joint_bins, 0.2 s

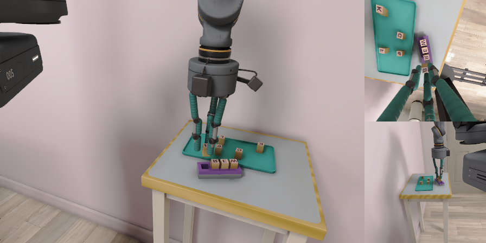R joints -41 57 46 117 -4 20 139, 499 15 79, 0 1 -100, 32 -95 -1, 21. Torso joints 836. Base. Camera 311 -416 361, 26 86 -43, 96 -27 4

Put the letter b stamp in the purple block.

129 130 132 128 131 123 124 23 128 128 128 128
